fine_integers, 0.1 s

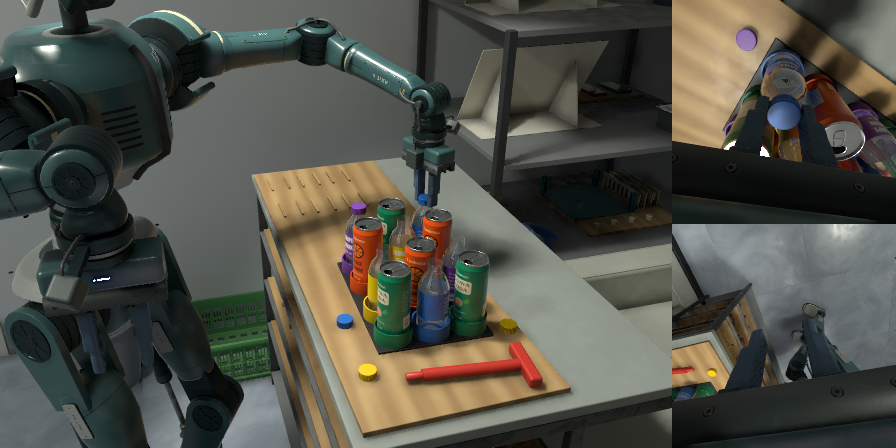R 359 -429 333, 1 0 -100, -85 -53 -1, 36. L 517 370 169, 0 0 -100, 79 -62 0, 30. Base. Camera 744 -871 763, -29 84 -46, 95 32 -2
35877,-42939,33274,-27405,15241,-51,3643,51717,37045,16949,28234,13738,35,3003,0,0,0

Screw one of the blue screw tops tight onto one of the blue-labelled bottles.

36062,-42848,33231,-27426,15251,-25,3643,51561,37057,15751,30860,5824,-33,2033,0,-2,-1
